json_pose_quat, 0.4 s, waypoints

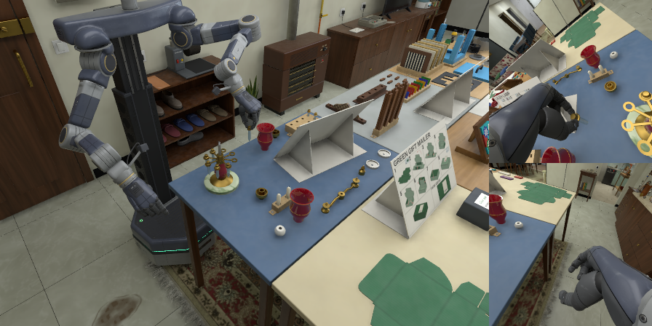R 548 -361 153, 7 40 -91, 98 -20 -1, 24, tips 15 19 124, 15 74 125, 7 44 74, -10 40 66, -21 39 59. L 526 106 238, 2 2 -100, -99 -14 -2, 1, tips 15 -36 124, 16 -59 124, 7 -45 63, -10 -42 56, -22 -42 51. Base. Camera 1230 -719 917, -52 58 -63, 75 66 0
{"right": {"position": [0.548, -0.361, 0.153], "rotation": [0.134, -0.759, -0.618, -0.157], "gripper": 0.024, "thumb": [0.015, 0.019, 0.124], "index": [0.015, 0.074, 0.125], "middle": [0.007, 0.044, 0.074], "ring": [-0.010, 0.040, 0.066], "little": [-0.021, 0.039, 0.059]}, "left": {"position": [0.526, 0.106, 0.238], "rotation": [0.014, -0.756, 0.654, -0.001], "gripper": 0.001, "thumb": [0.015, -0.036, 0.124], "index": [0.016, -0.059, 0.124], "middle": [0.007, -0.045, 0.063], "ring": [-0.010, -0.042, 0.056], "little": [-0.022, -0.042, 0.051]}, "base": [0.000, 0.000, 0.000]}

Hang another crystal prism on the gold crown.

{"right": {"position": [0.548, -0.361, 0.152], "rotation": [0.134, -0.759, -0.617, -0.158], "middle": [0.007, 0.043, 0.074], "ring": [-0.010, 0.040, 0.065], "little": [-0.021, 0.040, 0.059]}, "left": {"position": [0.532, 0.015, 0.228], "rotation": [0.016, -0.756, 0.654, -0.002], "gripper": 0.000, "thumb": [0.018, -0.050, 0.119], "index": [0.018, -0.047, 0.120], "ring": [-0.011, -0.042, 0.057], "little": [-0.021, -0.042, 0.051]}}
